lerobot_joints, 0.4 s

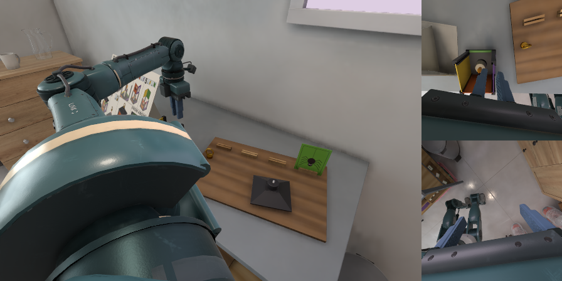R joints 170 82 -132 125 -59 115 -134, 270 -353 1143, 0 0 -100, 0 -100 0, 110. L joints 98 105 -91 77 86 -96 -15, 243 693 975, 0 1 -100, 23 -97 -1, 20. Torso joints 387. Base. Head 64 37. Camera 68 78 1329, 35 72 -60, 90 -44 0
{"right_j1.pos": 170.0, "right_j2.pos": 82.4, "right_j3.pos": -131.8, "right_j4.pos": 125.2, "right_j5.pos": -59.3, "right_j6.pos": 115.1, "right_j7.pos": -133.9, "right_grip.pos": 100, "left_j1.pos": 97.6, "left_j2.pos": 105.1, "left_j3.pos": -90.9, "left_j4.pos": 77.3, "left_j5.pos": 86.1, "left_j6.pos": -95.7, "left_j7.pos": -14.9, "left_grip.pos": 18, "t1.pos": 386.7, "forward.pos": 0.0, "left.pos": 0.0, "turn_left.pos": 0.0, "pan.pos": 63.7, "tilt.pos": 36.9}

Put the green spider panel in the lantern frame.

{"right_j1.pos": 170.0, "right_j2.pos": 82.5, "right_j3.pos": -131.8, "right_j4.pos": 125.2, "right_j5.pos": -59.3, "right_j6.pos": 115.1, "right_j7.pos": -133.8, "right_grip.pos": 100, "left_j1.pos": 95.2, "left_j2.pos": 96.8, "left_j3.pos": -92.0, "left_j4.pos": 84.4, "left_j5.pos": 88.9, "left_j6.pos": -92.9, "left_j7.pos": -14.1, "left_grip.pos": 18, "t1.pos": 386.8, "forward.pos": -0.1, "left.pos": 0.1, "turn_left.pos": 0.0, "pan.pos": 63.6, "tilt.pos": 36.9}
